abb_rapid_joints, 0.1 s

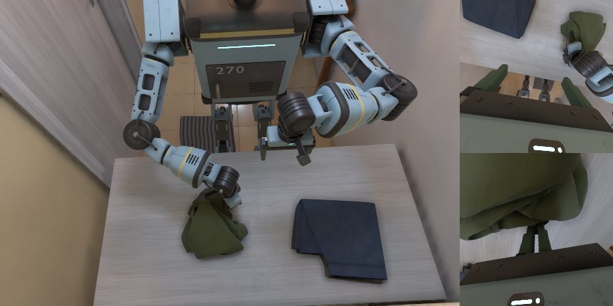R joints 70 22 -85 87 63 -82 125, 443 -82 49, 0 1 -100, -86 -50 0, 9. L joints 103 25 -73 101 -84 107 -103, 423 89 377, 0 0 -100, 0 -100 0, 110. Torso joints 507. Base. Camera 814 -56 1153, -46 -1 -89, 4 100 -3
T_ROB_R: MoveAbsJ [70.2,21.7,-84.7,86.7,62.5,-82.1,125.2], vmax, fine, tool0;
T_ROB_R: g_MoveTo 8.8;
T_ROB_L: MoveAbsJ [102.8,25.2,-73.2,100.7,-84.2,107.1,-103.3], vmax, fine, tool0;
T_ROB_L: g_MoveTo 110.0;
Set_torso [506.5];
Set_base [0.0,0.0,0.0];

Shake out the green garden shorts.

T_ROB_R: MoveAbsJ [72.7,22.6,-84.5,89.4,64.8,-84.3,126.5], vmax, fine, tool0;
T_ROB_R: g_MoveTo 4.3;
T_ROB_L: MoveAbsJ [102.7,25.1,-73.3,100.6,-84.2,107.1,-103.3], vmax, fine, tool0;
